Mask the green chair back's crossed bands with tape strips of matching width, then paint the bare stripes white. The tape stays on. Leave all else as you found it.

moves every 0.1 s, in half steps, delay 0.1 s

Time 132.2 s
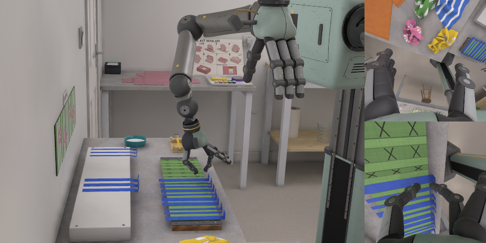C516 R520662675525597503596475510019t500481645i523603629m500518646r477602630e508542728 L542545492501600500460500592126t500576645i523426647m500426647r477426647e612468522

R439516496
R419504491
R410500492
R413492492499500506500t500495501
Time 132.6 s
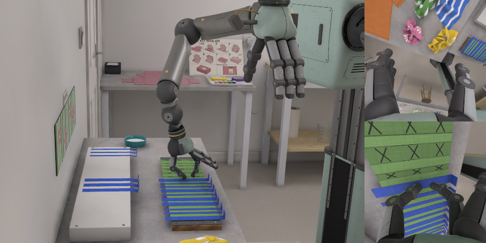C516 R507666674526596503596473509015t500485644i523603629m500518646r477602630e506545722 L543545492500600500461500592126t500576645i523426647m500426647r477426647e612468522

R418480492499500510500e488482472
R427466507499500517500
R436454533499500524500t500499500
R446458561498500527500t500501500
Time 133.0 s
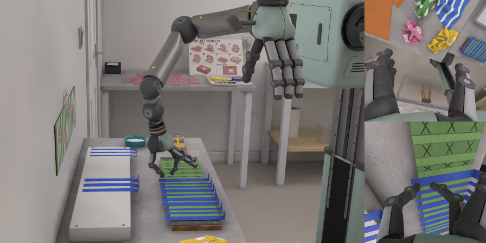C516 R489663673520598503597480510019t500480645i523603629m500518646r477602630e504541718 L542545492501600500461500592126t500576645i523426647m500426647r477426647e613467521

R454474582497500525500
R458484596498500523500
R458488599498500523500
R457488594498500523500
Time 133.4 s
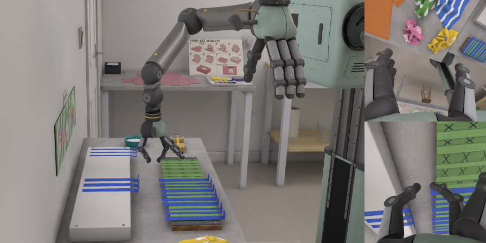C516 R477656690502600501599498510019t500481645i523603629m500518646r477602630e510535734 L543545492500600500461500592126t500576645i523426647m500426647r477426647e613467521

R459486593498500523500
R460490588498500523500
R460496583499502522500
R465510561501502516500
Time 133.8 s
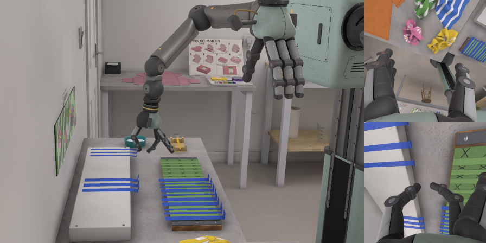C516 R467654710485599499598515510019t500481645i523603629m500517646r477602630e521533749 L542545492501600500461500592126t500576645i523426647m500426647r477426647e612467521

R472524531
R485524507
R494510499
hold
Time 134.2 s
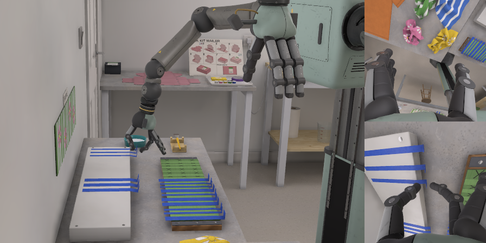C516 R461658719478598499597522509019t500481645i523603629m500518646r477602630e522535750 L542545493501600500460500592126t500576645i523426647m500426647r477426647e612467522

hold
hold
R502498499
hold
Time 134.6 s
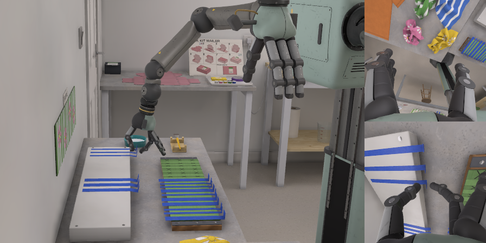C516 R461658719478598499597522509019t500481645i523603629m500518646r477602630e522535750 L542545493501600500461500592126t500576645i523426647m500426647r477426647e612467521

hold
hold
hold
hold
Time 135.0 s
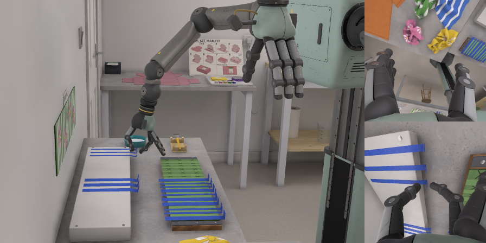C516 R460659718478598499597522509019t500481645i523603629m500518646r477602630e521535750 L542545492501600500461500592126t500576645i523426647m500426647r477426647e612467522

hold
hold
hold
R502496499
hold
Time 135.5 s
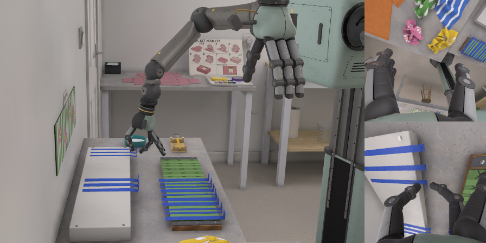C516 R460659718478598499597522509019t500481645i523603629m500518646r477602630e522535750 L542545492501600500460500592126t500576645i523426647m500426647r477426647e612467521

hold
hold
R502510499t500503500m500498500
R499518498t500505500m500496500
R500512500
